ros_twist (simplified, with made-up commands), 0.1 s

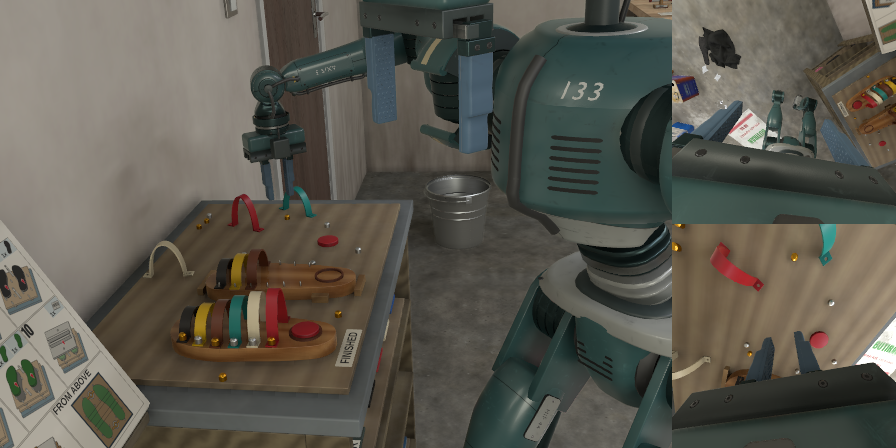R 174 -637 114, -1 1 -100, -99 12 1, 29. L 390 146 444, 0 0 -100, 0 -100 0, 110. Base. Camera 745 638 605, -44 -81 -38, -86 50 -7

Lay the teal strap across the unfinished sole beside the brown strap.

right_twist: {linear: {x: -0.134, y: -0.170, z: -0.020}, angular: {x: 0.02, y: 0.04, z: 0.68}}
right_gripper: {position: 0.029}
left_twist: {linear: {x: 0.000, y: 0.000, z: 0.000}, angular: {x: 0.00, y: 0.00, z: 0.00}}
left_gripper: {position: 0.110}
cmd_vel: {linear: {x: 0.000, y: 0.000}, angular: {z: 0.00}}
